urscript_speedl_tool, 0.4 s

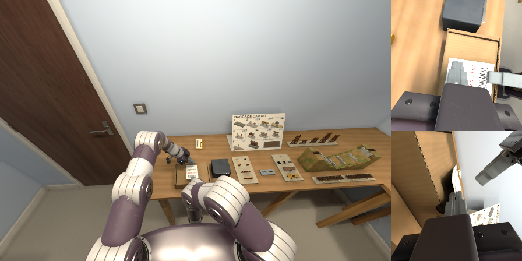R -16 827 422, -6 22 97, -1 -98 22, 0. L -22 780 516, 62 78 4, 6 1 -100, 0. Base. Camera 915, 0 69 72, 100 0 0

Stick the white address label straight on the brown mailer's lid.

speedl(in_tool([0.000, 0.006, -0.001, -0.01, 0.00, 0.00]), a=5) # right
rq_move(214) # right
speedl(in_tool([-0.056, 0.008, 0.080, 0.01, 0.00, -0.01]), a=5) # left
rq_move(255) # left
set_base([0.000, 0.000, 0.000])
